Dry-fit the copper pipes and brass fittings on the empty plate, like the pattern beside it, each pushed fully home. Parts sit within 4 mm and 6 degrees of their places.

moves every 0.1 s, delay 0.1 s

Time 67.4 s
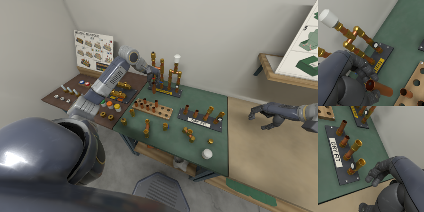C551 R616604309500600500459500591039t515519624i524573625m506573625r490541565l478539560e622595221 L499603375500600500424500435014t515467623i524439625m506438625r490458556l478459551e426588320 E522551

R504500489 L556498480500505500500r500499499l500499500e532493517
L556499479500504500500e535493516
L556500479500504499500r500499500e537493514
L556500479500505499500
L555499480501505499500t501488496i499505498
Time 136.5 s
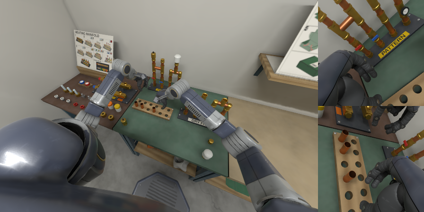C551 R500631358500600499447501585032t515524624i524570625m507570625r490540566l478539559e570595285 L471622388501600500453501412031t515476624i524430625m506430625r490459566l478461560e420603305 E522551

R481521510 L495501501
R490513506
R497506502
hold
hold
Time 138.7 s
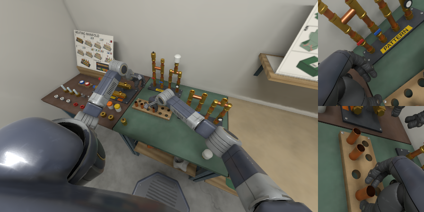C551 R492647363500600500447500585032t515524624i524570625m506570625r490540566l478539559e562598285 L469623388500600500453500412031t515476624i524430625m506430625r490459566l478461560e420603305 E522551

hold
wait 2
Rt500508500i500493501m500491500
Rt500511500i500490500m500489500
Rt500505500i500495500m500498499
Rt501506499i499497499m500497499r500500499l501500499
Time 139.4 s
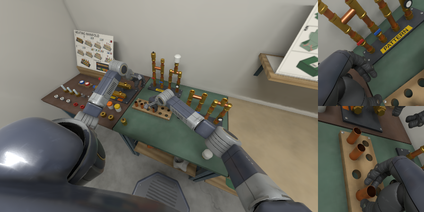C551 R492648363500600500447500585020t515529624i524565626m507564626r490540566l478539559e562598285 L469623388500600500453500412031t515476624i524430625m506430625r490459566l478461560e420603305 E522551

Rt501511496i499497498m499495497r500500497l501500498
Rt501513496i499495498m499493498l501500497
R501497498r500500497
R501493498i499494499m500494498r500500497l501500498
R502485499r500500497l500500498
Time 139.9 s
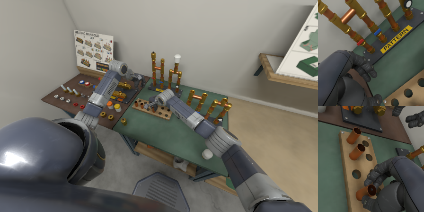C551 R492647363500600500447500585015t515533623i524563625m506562625r490540563l479539557e562598285 L469623388500600500453500412031t515476624i524430625m506430625r490459566l478461560e420603305 E522551

R503476498m500494498r500500497l500500498
R508467497500501500500t501512497i499493498m500493498r500500497l500500498e510488506 L500501497
R517459495500502500500l500501498e517486506 L497505494
R528454493500503500500t500513496i499493498m500493497r500501498l500501498 L493512489
R537452492500504500500t501515495i499492498m500492497r500501498l500501498 L488521482
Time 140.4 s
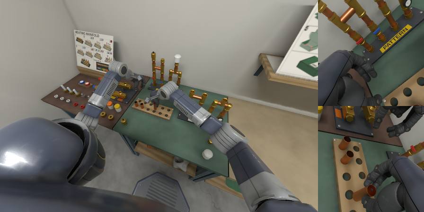C551 R498630362500600500449500586014t515533624i524563625m506562625r490540559l479540553e570592286 L467625387500600500453500412031t515476624i524430625m506430625r490459566l478461560e419605301 E522551

R544453490499505500500t501517494i499491497m500491496l500501498 L484526478e495519471
R548455489499506500500r499501499 L483528478e496519470
R549457489500506500500i498491497l500501499 L486524481e500516474
R549457490500505500500r499501499 L491516487e501511483
R551459490499505500500 L496507493
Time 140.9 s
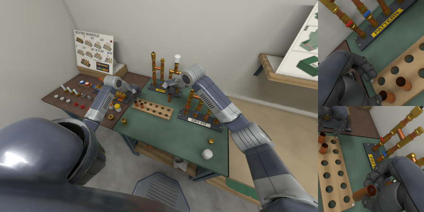C551 R520607358500600501458499591014t515533624i524562625m506561625r490541557l478541551e584588285 L460638377500600500453500412031t515476624i524430625m506430625r490459566l478461560e418614289 E522551

R553462489499506500500 L499502496
R555468488499507500500r500502499e528487488
R557475488500507500500e529490484
R558484488500506499500
R558492488500506500500
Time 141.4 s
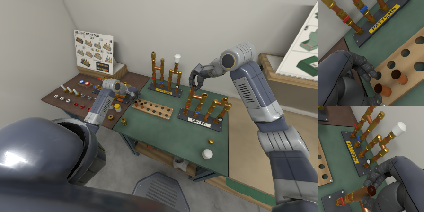C551 R550589353500600500469499595014t515533624i524562625m506561625r490543556l478542551e599582278 L459640376500600500453500412031t515476624i524430625m506430625r490459566l478461560e418615286 E522551

R557497488500507500500
R555499488499507500500
R549500489499506500500e517501480
R541500491500504500500
R530499493500503499500
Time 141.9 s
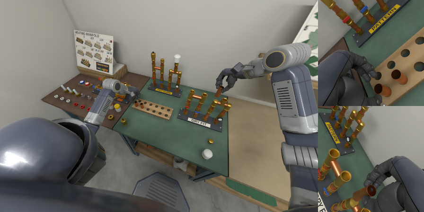C551 R583587347499600500481500598014t515533624i524562625m506561625r490543556l478542551e612584265 L459640376500600500453500412031t515476624i524430625m506430625r490459566l478461560e418615286 E522551

R518499495500502499500
R509499497
R503499499500501500500
hold
hold
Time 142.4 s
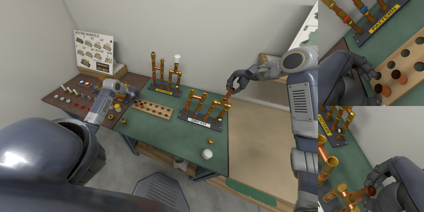C551 R590587346500600500484500599014t515533624i524562625m506561625r490543556l478542551e614584263 L459640376500600500453500412031t515476624i524430625m506430625r490459566l478461560e418615286 E522551

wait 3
L499500499
R499500499
hold
hold
R500499498
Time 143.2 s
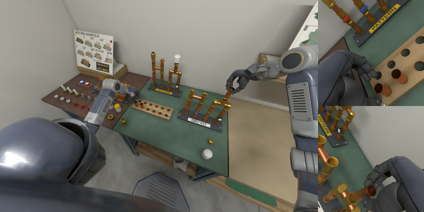C551 R590587346500600500484500599014t515533624i524562625m506561625r490543556l478542551e613584263 L458640376500600500453500412031t515476624i524430625m506430625r490459566l478461560e418615286 E522551

L500500499
R500501498 L500502499
R500503498501500500500 L500504499
R501504498 L500505500
R501504498501500500500 L500505500
R500504498 L500505499
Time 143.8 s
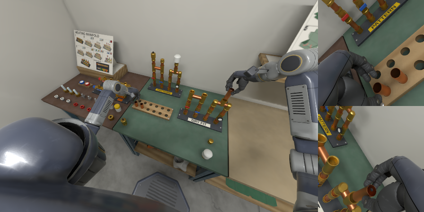C551 R590589346500600501484499599014t515533624i524562625m506561625r490543556l478542551e613586262 L458642376500600500453500412031t515476624i524430625m506430625r490459566l478461560e419616286 E522551

R500504498501500500500 L500505498
R500504498 L500505499
R500504499 L500504499
R500505499 L500504499
R500505499t500517494i499492497m500490495 L500505499
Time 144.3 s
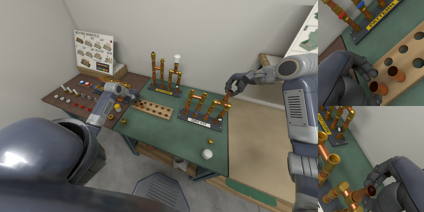C551 R590591345500600502484498599014t515533624i524562625m506561625r490543556l478542551e613588261 L458645376500600500453500412031t515476624i524430625m506430625r490459566l478461560e419617285 E522551

R500505499 L500505499
R500505499 L500505499
R500505498 L500503499
R500505498
R500505499
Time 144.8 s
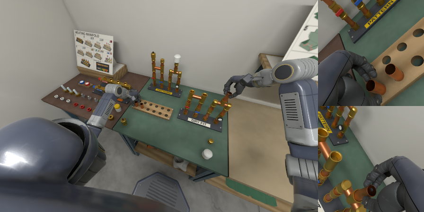C551 R590595345500600502484498599014t514533624i524562625m507562625r490543556l478542551e613591260 L458648376500600500453500412031t515476624i524430625m506430625r490459566l478461560e420618284 E522551

R500505499
hold
hold
R500501499t502515495i498494498m499491496 Lt500498500i500501500m500502500
Rt501506498i499498499m500496498 Lt500490500i500510500m500510500
Rt500499500i500501500m500501500 Lt501497500i499501500m500501500
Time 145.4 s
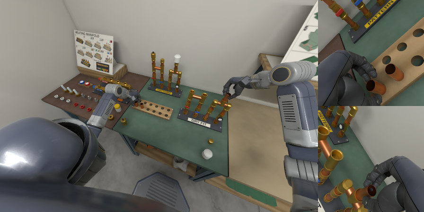C551 R590596346500600502484498599014t514533624i524562625m507562625r490543556l478542551e612591259 L458648376500600500453500412029t515475624i524430625m506431625r490459566l478461560e420618284 E522551

Rt500498500i501502500m500502500 Lt501500500i499500500m500501500
Rt500497500i500503500m500503500 Lt500497500i500504500m500505500
Rt500497500i500504500m500504500 Lt500497500i500504500m500504500
Rt501489500i500511500m500511500r500498504l500499503 Li500504500m500505500
Rt501483501i500517501m500517501 Lm500501500
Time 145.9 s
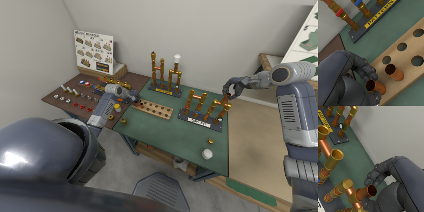C551 R590596346500600502484498599021t513529624i524565625m507565625r490543556l478542551e612592259 L458648376500600500453500412018t515470624i524437625m507437625r490459566l478461560e420618284 E522551

Ri500514501r500498507l501498506 Lt500494498i500503499m500504498r500500498l501500499
Rr500500504l500499503 Lt501489497i499505499m499506498r500500497l501500497
Rr500500504l500500503 Lt501489496m499506497
Rr500500502l500500502 Lt501488496i499506498m499506497r500500497
Rr500500502 Lr500500497l501499497
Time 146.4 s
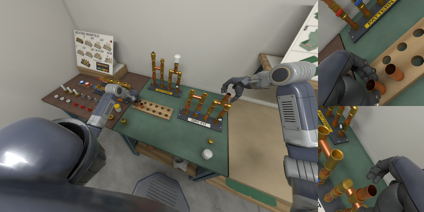C551 R590596345500600502484498599054t514513625i524582626m507582625r490541563l478540557e612592259 L458648376500600500453500412015t516468624i523438625m506439625r490459563l479461557e420618284 E522551

Rt501499500r500500502 Li499507498m500506498
Rl501500501 Lr500500497
R500495498r500499501 L500495499r500500497l500500498
R500489498r500499501 L500490499
R500483498l500499501 L502482498t500488497r500499497l500500498
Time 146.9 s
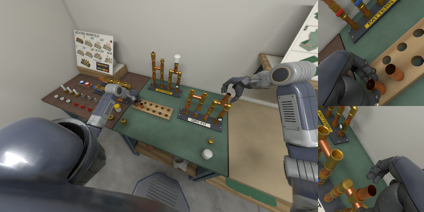C551 R590595345500600502484498599055t515512625i524582626m507582625r490541565l478540559e612591259 L458647376500600500453500412014t516468623i524438625m506439625r490459560l479460554e420618284 E522551

R499479497500499500500e504486505 L504473498500501500500
R497482493500496500500e505488502 L512462497500502500500
R495487487500492500500 L523454495500503500500r500499499l500499499
R492493478500487500500 L534451493500504500500e497477531
R489499470500483500500 L543451491500505500500e501474535
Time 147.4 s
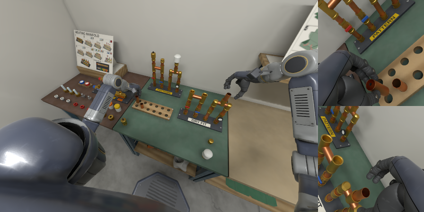C551 R588586341500600502475498597055t515512625i524582626m507582625r490540566l478539559e615586259 L466627375500600500450500414014t515468624i524438625m506439625r490458557l479460552e417609295 E522551

R485507462499479500500 L548453490500506500500r499499499l500499499e509473539
R483514457499475500500 L550455490500506500500e515472540
R482522456499474500500 L551456490500506500500e520470539
R481531456499473500500 L551457490500507500500e526468538
R481538456499473500500e493530469 L553460489500507499500e531469535
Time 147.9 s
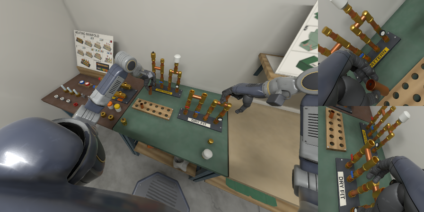C551 R580594320500600501436499577055t515512625i524582626m507582625r490540566l478539560e614599248 L493602370499600500440500420014t515468624i524438625m506439625r490457556l478458551e426593317 E522551

R482544457499474500500e493527464 L556465489500507499500e536470531
R482546458499475500500e492524462 L558474489500507500500e540473526
R482547459499476501500e489522463 L559482488500508500500e542478520
R484546465499479501500e487519466 L558490488500508499500e542484514
R487544471500483500500e489514469 L556497489500507499500e541488509
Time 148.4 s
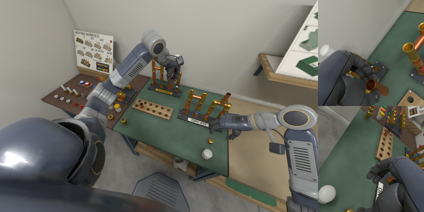C551 R570619297500600500408500539055t515512625i524582626m507582625r490540566l478539560e608612227 L525587365500600500429499430014t515468624i524438625m506439625r490457556l478458551e447579330 E522551

R491538479500488500500e489511476 L548500491501506500500t500487496i499508497m500507497
R494531487500492500500 L539500492501505500500t500485495i499509497
R496521493 L527499494500503499500t501484495m500508497
R498513497 L516499496500502499500
R499506499 L506499498t502483494i498509497
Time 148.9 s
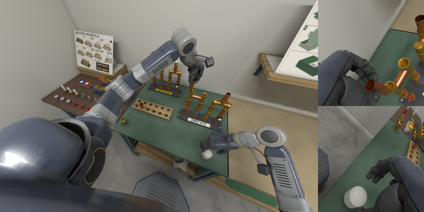C551 R566636289500600501403499523055t515512625i524582626m507582625r490540566l478539560e603617218 L547587362499600500423499436014t514468624i524439625m506439625r490457556l478458551e461575332 E522551

hold
hold
hold
hold
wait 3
R500501500 L499500500
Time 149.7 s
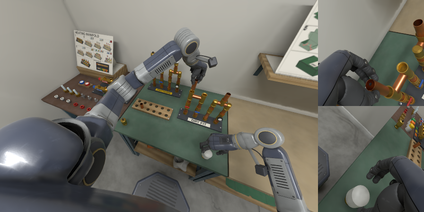C551 R566637289500600500403500523055t515512625i524582626m507582625r490540566l478539560e602618218 L549587361500600500422500437013t514467624i524439625m506439625r490457556l478458551e462575332 E522551

R500503500 L499501499
R499504499 L499502499501500499500
R499505499 L498502499
R499505500 L498502499
R499505500 L499502499500500499500
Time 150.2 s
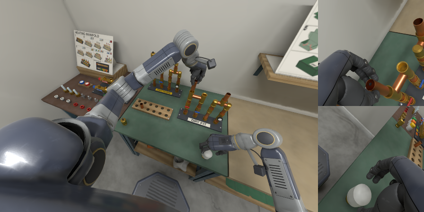C551 R567640289500600500403500523055t515512625i524582626m507582625r490540566l478539560e601619217 L549588362501600501422501437013t514467624i524439625m506439625r490457556l478458551e461577332 E522551

R500505499 L499502498501500499500
R500505499 L499502498501500499500
R499504499 L499502499
R499504499 L498502499500500499500
R499505499 L499502499
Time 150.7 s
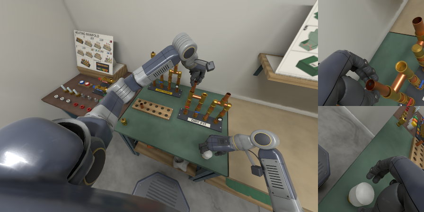C551 R567642289500600500403500523055t515512625i524582626m507582625r490540566l478539560e600620216 L549589361502600501422503437013t514467624i524439625m506439625r490457556l478458551e461578331 E522551

R499505499 L499503499
R500505499 L499505499
R500505499 L499505499
R499505500 L499505499t503483495m500509496
R499505500 L499505499
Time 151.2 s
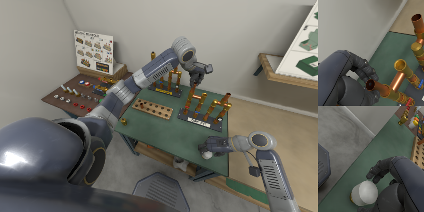C551 R567646289500600500403500523055t515512625i524582626m507582625r490540566l478539560e598621215 L548592361503600501422503437013t514467624i524439625m506439625r490457556l478458551e460581331 E522551

R499504499 L499505499
L500504499
L500504499
L499505499
L499505499
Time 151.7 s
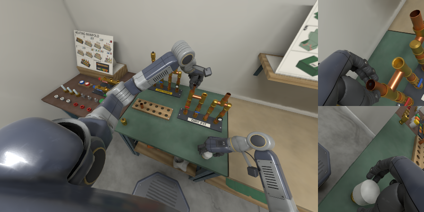C551 R567647289500600500403500523055t515512625i524582626m507582625r490540566l478539560e598621215 L549595361503600501422503437013t515468624i524439625m506439625r490457556l478458551e460582330 E522551

hold
hold
L499499499
hold
hold
hold
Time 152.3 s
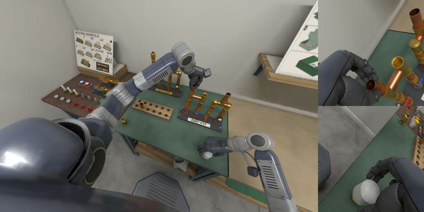C551 R567647289500600500403500523055t515512625i524582626m507582625r490540566l478539560e598621215 L548596361503600501422503437013t515468624i524439625m506439625r490457556l478458551e459583330 E522551

Rt500504500i499495500m499495500 L499500499t501489497i499507498m500505498
Rt500511500i499488500m499488500 Lt500497499i500502499m500502499
Rt500512500m500489500 Lt500501500i500499500m500499500
Rt500506499i500498499m500497499 Lt500502500i500498500m500498500
Rt501511498i500497499m500497498r500500497l501501498 Lt500503500i500496500m500496500
Rt501518495i499493498m500493497 Lt500504500i500495500m500495500
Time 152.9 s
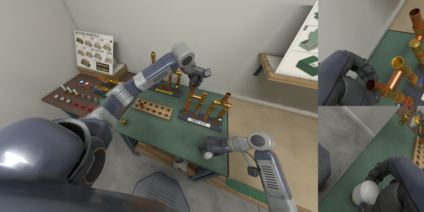C551 R567647289500600500403500523039t515519625i524574625m506574625r490540566l478539559e598621215 L548596361503600501422503437018t515470624i524437625m506438625r490457556l478458551e459583330 E522551

Ri499491499r500500497l501501497 Lt500506500i500494500m500493500r500502503l500501501
Rt501518496i499488498m500489497r500500497l501500498 Lr500502507l501502505
Rr500500497l501500498 Lr500501505l500502504
Rr500500497l500500498 Lr500500503l501501506
R499498499t501519496i499490498r500500497l500500498 L499498499r500500502
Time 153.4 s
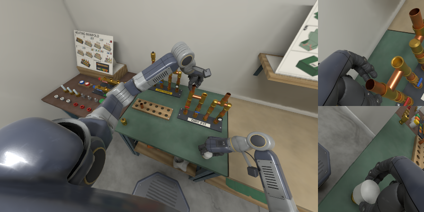C551 R567647289500600500403500523036t515521624i524572625m506573625r490540562l479540556e598621215 L548596361503600501422503437030t515476624i524430625m506430625r490459561l478460554e459583330 E522551

R499494499 L499494499l501500504
R500488499r500501497l500501498 L499489499r500500502l500500502
R500479499 L499483499r500500502
R500469500 L496479499r500500502l500500501
R501459504500503500500t502518496i499491498m499491498r500501499l500501498 L489483500
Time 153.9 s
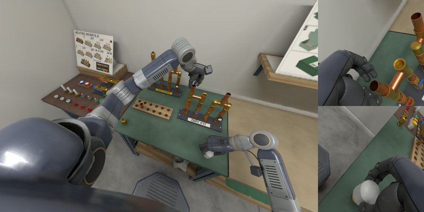C551 R567640289500600500403500523036t515521624i524572625m506572625r490541558l478541553e602618218 L548590361503600502422503437031t515476624i524430625m506430625r490459564l478461559e460579331 E522551

R504453510500506500500 L480490502500499500500
R507450519500511500500e527474527 L469499504500498500500
R510449527500517500500r499501499e527469530 L459508506500498500500r500501501
R513449534500522500500i498492498e524467532 L451518507500498501500
R516450539500525500500t502517496r500501499e520465533 L446526507500497501500e458524484
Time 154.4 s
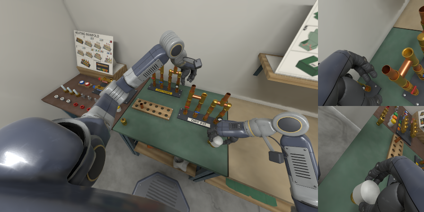C551 R571613299500600500410500543036t515521624i524572625m506572625r490542556l478542551e615604233 L532589363503600502424503435031t515476624i524430625m506430625r490460566l478461560e446585328 E522551

R517451542500526500500m500492497e517462533 L446533507499497501500
R518451543500526500500e514460532 L449537506499498501500
R518453543501527500500e509459532 L451539506500498500500
R518456543501527500500t501519496i499491498m500491498e505460530 L452541506500498500500
R519463543501527500500i499490498e501463527 L452541506499498501500
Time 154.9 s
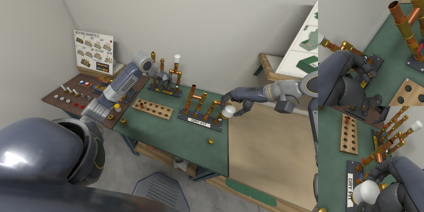C551 R581586324500600500442500582036t516521624i523572625m506572625r490543556l478542551e621581251 L504609367502600501427502431031t515476624i524430625m506430625r490460566l478461560e427602311 E522551

R518472541501526499500t501520495 L452541507499498501500
R516484535500523499500m500491497 L452541506500497501500
R513493527500518499500t501519496 L454539506500497501500
R509498517500512499500 L461534505
R506500510501507500500 L468527503500499501500
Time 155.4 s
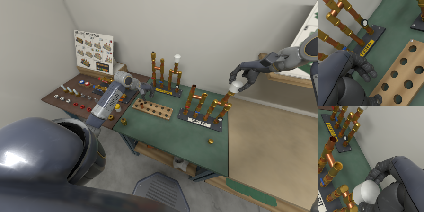C551 R589575344500600500480500598036t516521624i523572625m506572625r490543556l478542551e619570261 L478632371501600500431501428031t515476624i524430625m506430625r490460566l478461560e420614292 E522551

R503500504501503500500 L478518502
R502500499t500518496i500491498m500492497 L487510501500499500500e497500495
L495504499
hold
hold
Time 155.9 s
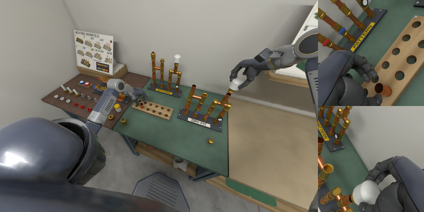C551 R590576346500600501484499599036t515521624i524572625m506572625r490543556l478542551e619570261 L469640372501600500432500427031t515476624i524430625m506430625r490460566l478461560e419615288 E522551

hold
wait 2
L501498499
hold
L500499499
hold
